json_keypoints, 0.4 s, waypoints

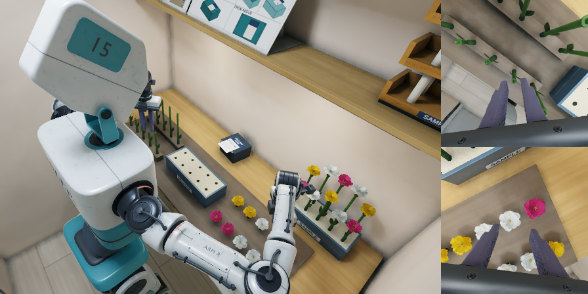R 425 -426 126, 10 -9 -99, -61 -80 1, 58. L 355 287 153, 0 0 -100, 67 -74 0, 24. Base. Camera -105 -582 945, 55 49 -68, 72 -69 9
{"right": {"points": [412.9, -415.4, 244.9, 448.3, -395.2, 125.5, 401.0, -457.1, 126.4]}, "left": {"points": [354.7, 286.6, 273.2, 370.0, 270.1, 153.3, 340.1, 303.0, 153.2]}, "base": [0.0, 0.0, 0.000]}

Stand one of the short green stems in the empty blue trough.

{"right": {"points": [425.1, -483.3, 203.1, 467.8, -472.2, 84.9, 410.2, -524.6, 84.9]}, "left": {"points": [354.6, 286.6, 273.5, 370.0, 270.1, 153.5, 340.1, 303.0, 153.4]}, "base": [-0.3, 0.0, 0.000]}
